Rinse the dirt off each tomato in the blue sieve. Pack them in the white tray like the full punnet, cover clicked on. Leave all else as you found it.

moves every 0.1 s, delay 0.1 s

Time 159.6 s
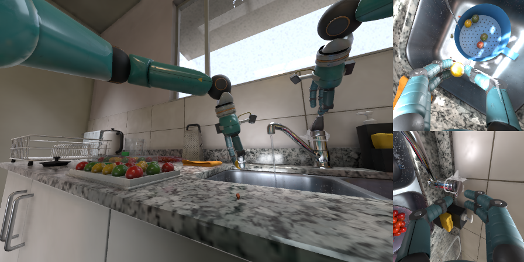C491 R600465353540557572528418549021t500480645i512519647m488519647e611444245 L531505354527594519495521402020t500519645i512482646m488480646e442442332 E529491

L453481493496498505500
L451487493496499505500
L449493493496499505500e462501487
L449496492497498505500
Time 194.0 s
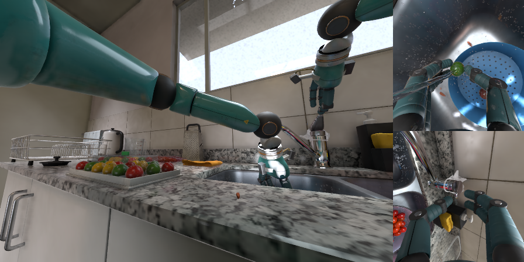C491 R600465353540557572528418549021t500480645i512519647m488519647e611444245 L563534359528588537528530409021t500519645i512481646m488480647e475461334 E529491

L471471498
L465466497
L462463497
L460462497t500494498i500503499m500505498
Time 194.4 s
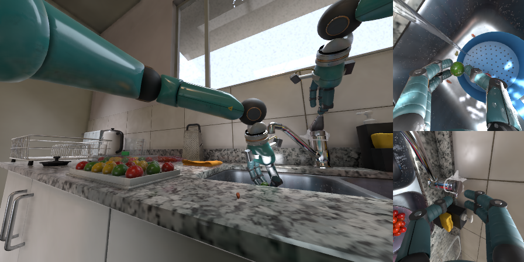C491 R600465353540557572528418549021t500480645i512519647m488519647e611444245 L551523358528588538528530409021t500519645i512481646m488480647e463454335 E529491

L460462497m500506498e457478494
L460464496t500493498i500504499
L458467496
L454472496499500501500
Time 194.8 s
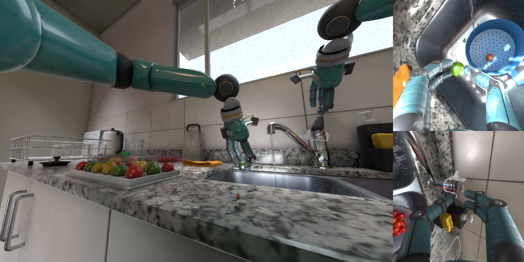C491 R600465353540557572528418549021t500480645i512519647m488519647e611444245 L532505356529588538528530409020t500519645i512482646m488481646e439444332 E529491

L451478497496499503500
L449484497493499505500
L448491496492499507500
L447496496491499507500e463503485
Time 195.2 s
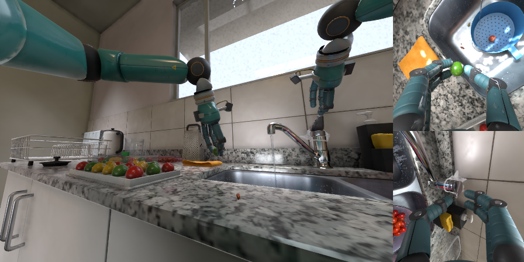C491 R600465353540557572528418549021t500480645i512519647m488519647e612444245 L513497354525591533527526407020t500518645i512482646m488481646e424443328 E529491

L447498496491500506500e464504483
L446499497492499506500
L446499497492499507500
L446499496492499507500
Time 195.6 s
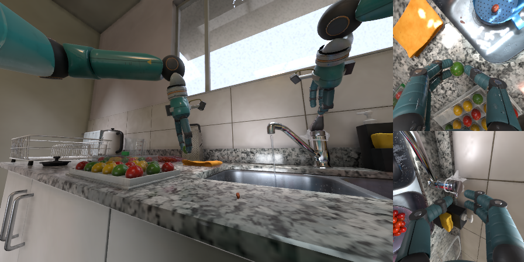C491 R600465353540557572528418549021t500480645i512519647m488519647e611444245 L490496352517596522526517405020t500518645i512482646m488481646e408446321 E529491

L446499496492499506500
L446500496491499506500
L448503496491499507500
L452506497492500506500
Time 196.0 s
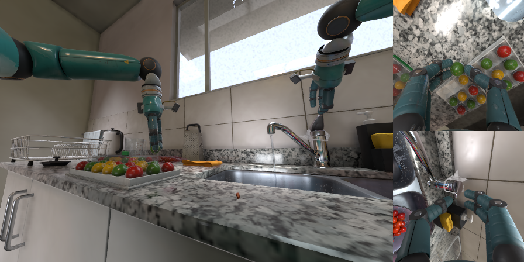C491 R600465353540557572528418549021t500480645i512519647m488519647e611444245 L466496350508599510526507404020t500518645i512482646m488481646e395451313 E529491

L462508498494500505500t500495498i500503499m500505499
L474509498496499504500i500502499
L487506499t500496499m500504499
Lm500505499
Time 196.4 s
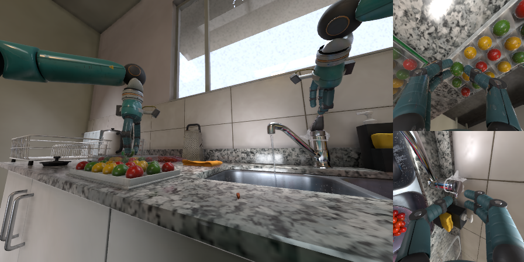C491 R600465353540557572528418549021t500480645i512519647m488519647e612444245 L448499348501600500527500404020t500518645i512481646m488480647e388455307 E529491

hold
hold
L500506500
L501511500
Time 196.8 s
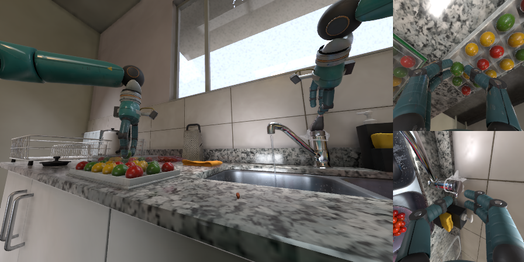C491 R600465353540557572528418549021t500480645i512519647m488519647e611444245 L448499348500600500527500404021t500519645i512481646m488480647e388455307 E529491

L501513501
L501512501t500496499i500501500m500503499
L501509500t500499500m500501500
L500505500t500501500i500499500m500499500
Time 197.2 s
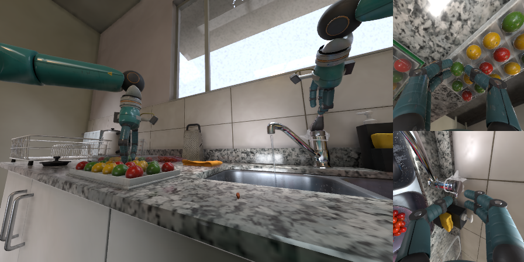C491 R600465353540557572528418549021t500480645i512519647m488519647e611444246 L449505349500600500527500404021t500519646i512481646m488480647e388455307 E529491

Lt500502500i500498500m500498500
Lt500503500i500496500m500497500
Lt500503500m500497500
Lt500504500
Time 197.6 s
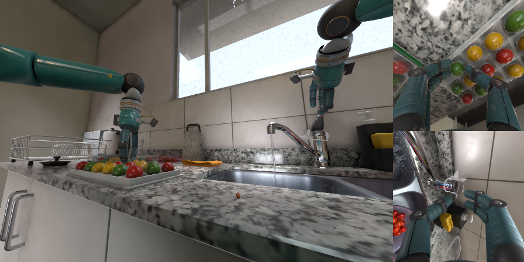C491 R600465353540557572528418549021t500480645i512519647m488519647e611444246 L449506349500600500527500404025t500521646i512479646m488478647e388455307 E529491

hold
L500498500
L500488500
L503479500
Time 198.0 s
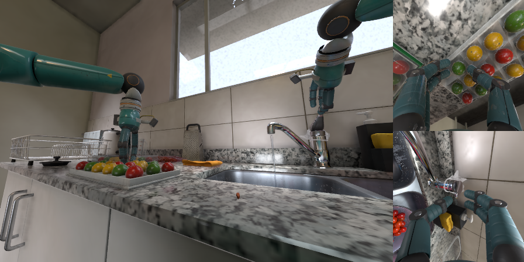C491 R600465353540557572528418549021t500480645i512519647m488519647e611444246 L448505349500600500527500404031t500525646i512477646m488476647e388455307 E529491

L518479498
L535484496
L546491495500499501500e530483524
L551497495
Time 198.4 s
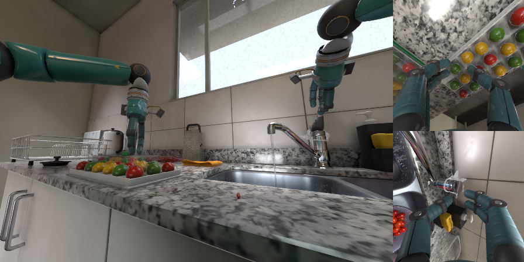C491 R600465353540557572528418549021t500480645i512519647m488519647e612444246 L456497348500600500527500404031t500525646i512477646m488476647e393453311 E529491

L552499495500499500500
L552501494499498499500
L552501495
L552501495
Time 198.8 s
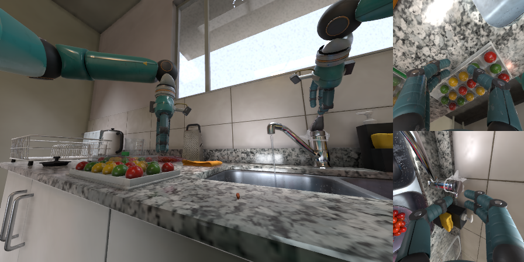C491 R600465353540557572528418549021t500480645i512519647m488519647e611444246 L481497345500600500529500404031t500525646i512477646m488476647e413445324 E529491

L552500494500499500500e545488515
L551501494e546488512
L551504495501498499500e546492510
L550510495e545498509
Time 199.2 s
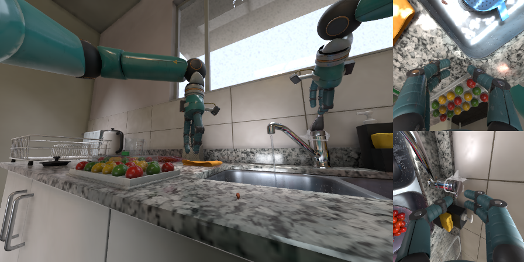C491 R600465353540557572528418549021t500480645i512519647m488519647e611444245 L503497343499600500530500405031t500525646i512477646m488476647e433440330 E529491

L548518495e545503508
L544525496500499500500e542508507
L539532496500498500500e538512506
L535537496e535515505
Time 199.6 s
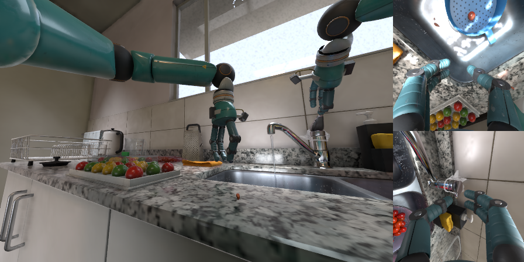C491 R600465353540557572528418549021t500480645i512519647m488519647e611444246 L523506341499600500532500405031t500525646i512477646m488476647e452443333 E529491

L532540496500499499500e533517504
L531541497e533520503
L530540497501499499500e533520501
L528538497e531519499
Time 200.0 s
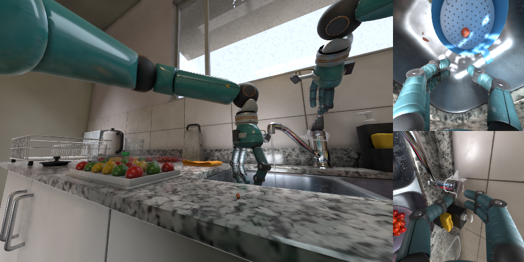C491 R600465353540557572528418549021t500480645i512519647m488519647e611444246 L536520340499600499534500406031t500525646i512477646m488476647e463449334 E529491

L523530497500499499500
L515521498
L507510500
L502503500
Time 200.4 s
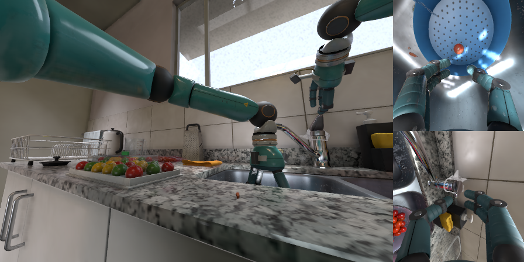C491 R600465353540557572528418549021t500480645i512519647m488519647e611444246 L546534339500600499535500406031t500525646i512477646m488476647e475457333 E529491

hold
L500500500
hold
L503503501
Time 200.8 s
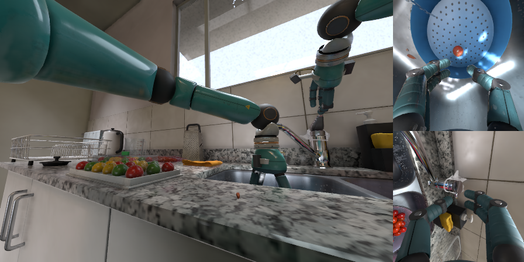C491 R600465353540557572528418549021t500480645i512519647m488519647e611444246 L546534339500600500535500406031t500525646i512477646m488476647e475457333 E529491

L509509503
L512517504
L510522504
L506521503
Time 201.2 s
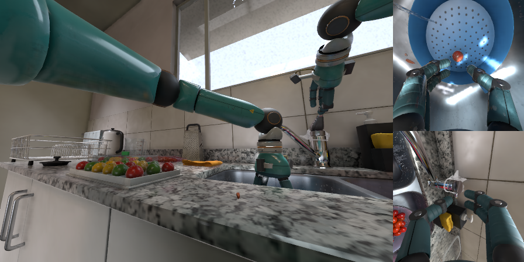C491 R600465353540557572528418549021t500480645i512519647m488519647e612444246 L550538340500600500535500406031t500525646i512477646m488476647e478460333 E529491

L502518501
L501515500
L500513500
L500510500t500494500i500504501m500506500
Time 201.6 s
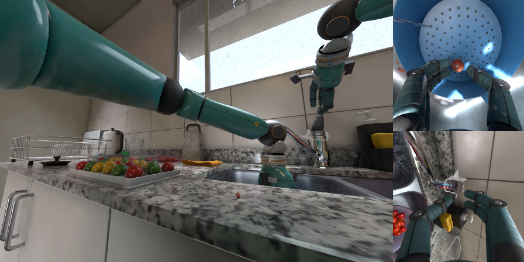C491 R600465353540557572528418549021t500480645i512519647m488519647e611444246 L551546341500600500535500406031t500525646i512477646m488476647e481465333 E529491

L500506500
L500503500i500504500m500506499
Lt500498499i500501499m500502499
Lt500495498i500503499m500505498
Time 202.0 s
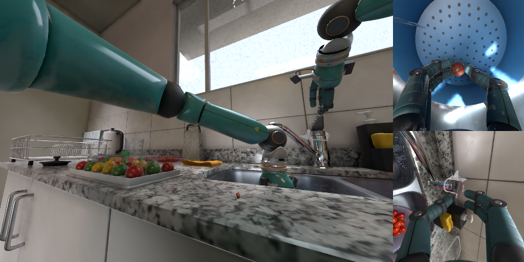C491 R600465353540557572528418549021t500480645i512519647m488519647e611444246 L551549341500600500535500406023t500521646i512481647m488480647e481467333 E529491

Lt500494498i500503499
Lt500494498i500504499m500506498
hold
Lt500496499
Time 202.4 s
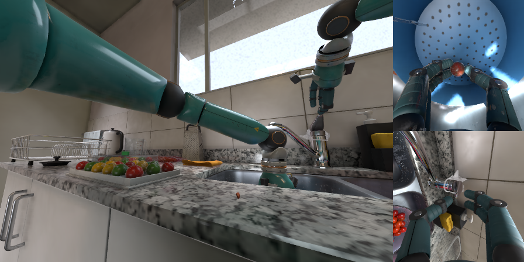C491 R600465353540557572528418549021t500480645i512519647m488519647e611444246 L551549341500600500535500406021t500519645i512482646m488480647e481467333 E529491

Li500502500m500505499
L500495500500500498500
L500486500498499495500
L501477503495499492500
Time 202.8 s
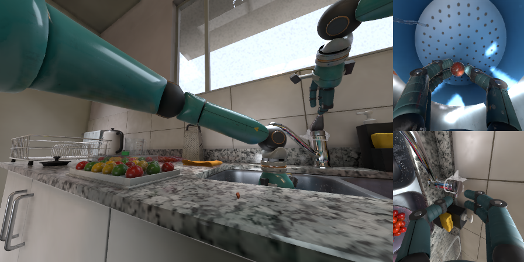C491 R600465353540557572528418549021t500480645i512519647m488519647e611444246 L551548340502600499535499406021t500520645i512482646m488481647e479466333 E529491

L502472507493499488500
L507475515492498486500
L513482525492498485500
L517490531492499485500
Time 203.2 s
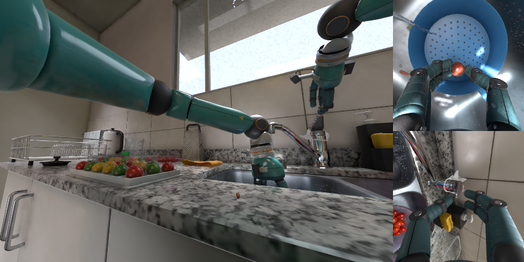C491 R600465353540557572528418549021t500480645i512519647m488519647e611444246 L554537345520597489536483408021t500520645i512482647m488481647e471466336 E529491

L518493534493498486500
L515495530494498488500
L512496523495499490500
L508497514497500494500
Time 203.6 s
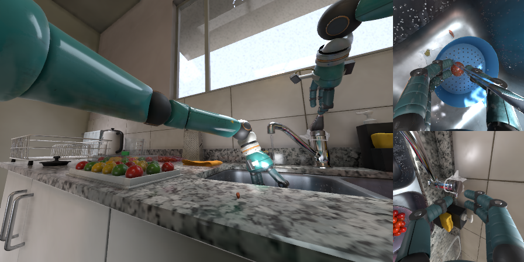C491 R600465353540557572528418549021t500480645i512519647m488519647e611444245 L561534358539590480533467412021t500520645i512482647m488481647e472474336 E529491

hold
hold
hold
hold
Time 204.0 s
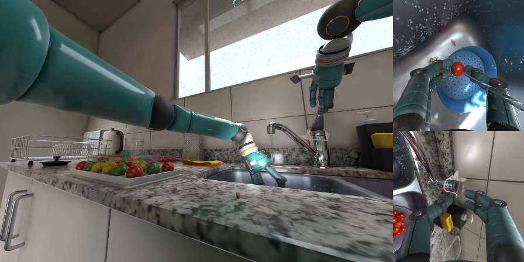C491 R600465353540557572528418549021t500480645i512519647m488519647e611444246 L562533360542588479531464412021t500520645i512482647m488481647e474475336 E529491

hold
R503505505 L492492500500497501500e490488502
R506509510 L483482499500494502500
R507511513 L473471498500491504500
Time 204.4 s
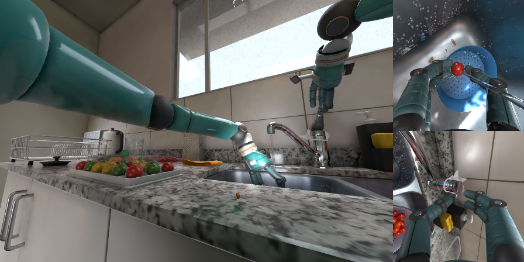C491 R600465354540557572528418549021t500480645i512519647m488519647e611444246 L561532360541589479533464413021t500520645i512482647m488481647e472473337 E529491

R506512512 L467466498499489505500
R504512509501500499500 L464462498499487505500
R503511505503500498500 L463462497499487506500
R501510501506500497500 L462462497499488506500
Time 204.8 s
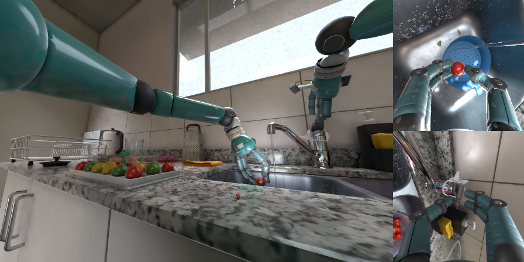C491 R603471359541556572527417549021t500480645i512519647m488519647e611449249 L546517359538591487551467421021t500520645i512482647m488481647e454458338 E529491

R500511497508500496500 L462463498499488506500t500494499i500503499m500506499
R499510496507500496500 L459467498499487507500t500495499i500502499m500505499
R498509497506500496500 L455472497499487507500t500495498i500503499m500506498
R498509498506500496500m500497499 L452479497499487506500i500502499m500505498e463484489
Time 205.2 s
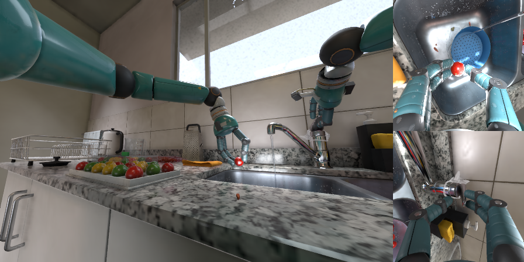C491 R603475358543547577523412541023t500480645i512519647m488522647e614451247 L531503358533594492566471431021t500519646i512482646m488481647e443451335 E529491

R499509498505500497500m500496499 L450485498498487506500e461488487
R499506499m500495498 L449491498498487506500
R500503500m500494498 L447497498499487506500
R501498502497500502500 L447499497499487506500i500503499m500506498
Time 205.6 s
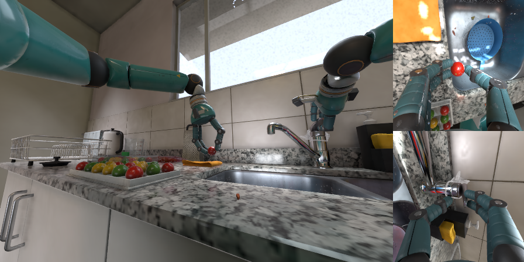C491 R603477358545539580519408534024t500480645i512519647m488523647e615454246 L506496357525597496582477448021t500519645i512482646m488481647e422446329 E529491

R501494502494500504500m500492498 L448499497499488506500m500505499
R498488498493500504500m500492498e494486501 L448499498499488507500
R494484492493500504500e495483497 L447499498499488507500
R489480481m500499500 L447499497499487506500
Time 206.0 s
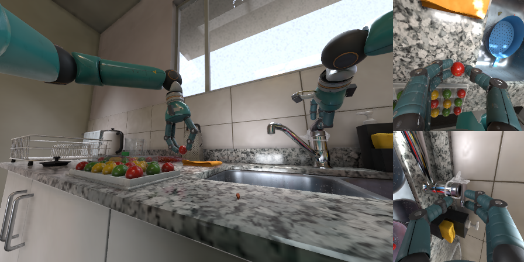C491 R602474357543547577523412541020t500480645i512519647m488516645e613449246 L483496356517599499592484464021t500519645i512482646m488481647e406448321 E529491

R485479472m500503501 L448499497499487506500
R483478468 L448499497499488506500
R482479468m500503501 L448500497499488506500
R482479469e501484485 L449503498499488506500
